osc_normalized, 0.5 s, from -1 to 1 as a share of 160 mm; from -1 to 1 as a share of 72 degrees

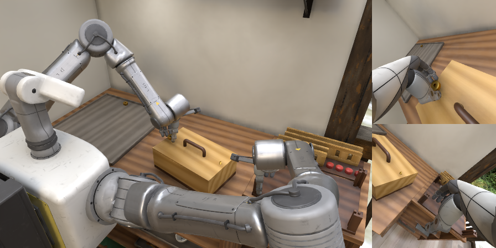R 447 -443 175, 0 0 -100, 100 9 0, 70, tips 12 8 134, 25 94 136, 6 94 135, -11 94 131. L 569 -23 127, -1 -1 -100, -55 -83 1, 31, tips 15 -27 134, 25 -74 136, 7 -74 136, -11 -74 131. Base. Camera -247 -572 866, 71 41 -57, 49 -87 -2

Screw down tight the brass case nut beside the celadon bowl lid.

[0.000, 0.002, 0.002, 0.000, 0.000, 0.000, -0.35, 0.000, 0.000, 0.000, 0.000, 0.000, 0.000, 0.000, 0.000, 0.000, 0.000, 0.000, 0.000, -0.002, 0.002, 0.002, 0.001, 0.000, 0.005, 0.60, 0.007, -0.031, 0.000, -0.004, 0.036, 0.000, 0.000, 0.034, 0.000, 0.000, 0.025, 0.000, 0.000, 0.000, 0.000]
